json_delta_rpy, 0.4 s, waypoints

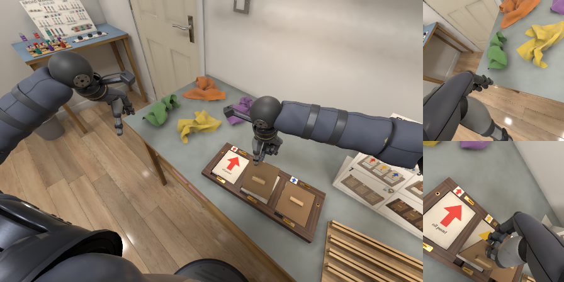R 486 -1 136, -36 -5 -93, 91 -23 -34, 0, tips 15 38 124, 23 53 125, 6 53 125, -10 43 56, -22 42 51. L 423 436 227, -14 -6 -99, -90 -40 15, 96, tips 15 12 123, 21 -106 124, 4 -106 125, -13 -107 122, -28 -104 102. Base. Camera 123 27 611, 62 23 -75, 35 -94 0

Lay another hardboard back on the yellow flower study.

{"right": {"position": {"x": -3.8, "y": -3.6, "z": -1.9}, "rotation": {"roll": 4.0, "pitch": -0.9, "yaw": -2.1}, "thumb": {"thumb_x": 1.2, "thumb_y": 12.2, "thumb_z": -4.3}, "index": {"index_x": -1.5, "index_y": -6.2, "index_z": -2.2}, "middle": {"middle_x": -1.0, "middle_y": -4.8, "middle_z": -2.5}, "ring": {"ring_x": -0.1, "ring_y": 0.3, "ring_z": -0.2}, "little": {"little_x": 0.6, "little_y": -0.9, "little_z": 0.7}}, "left": {"position": {"x": -0.8, "y": 1.1, "z": -0.2}}, "base": {"forward": 0.3, "left": 0.0, "turn_left": 0.0}}
